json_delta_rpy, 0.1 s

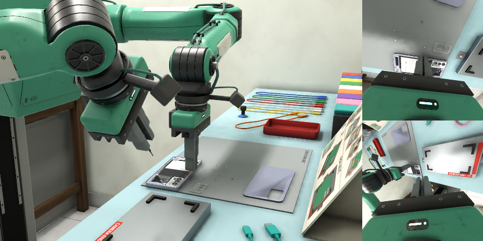R 534 -284 155, 0 65 -76, -1 -76 -65, 8. L 520 -52 29, 0 0 -100, 4 -100 0, 2. Base. Camera 807 -786 337, -38 89 -26, 92 39 0

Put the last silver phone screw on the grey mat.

{"right": {"grip": 0.00}, "left": {"position": {"x": 6.6, "y": 7.1, "z": -1.5}, "grip": 0.06}}
